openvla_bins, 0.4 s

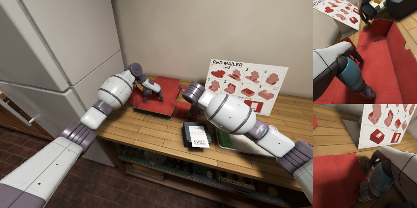R 255 69 768, -7 73 68, 91 -24 35, 28, tips 24 24 133, 25 92 135, 9 54 93. L -17 -26 847, 0 71 71, -100 4 -4, 71, tips 22 5 154, 20 -118 156, 9 -56 79. Base. Head -2 44. Camera 594, 0 -72 -70

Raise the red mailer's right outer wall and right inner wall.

127 127 132 127 129 127 61 128 128 128 128 128 128 128 128 128 128 128 128 128 128 128 121 128 128 128 128 128 128 128 128 128 128 128 128 128 128
